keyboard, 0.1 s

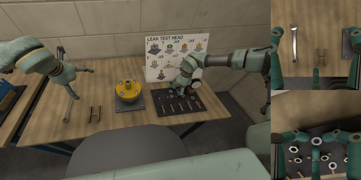R 287 565 440, 0 100 0, 80 0 -60, 32, tips 0 -24 132, 21 12 132, -20 12 132. L -277 362 342, -7 88 47, 80 -23 55, 142, tips 0 82 147, 71 -41 147, -71 -41 147. Base. Head -8 52. Camera 1392, 0 79 62, 100 0 0

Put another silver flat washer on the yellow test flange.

R> x9 thumb 0 1 0 index -1 0 0 middle 1 0 0 L> x1
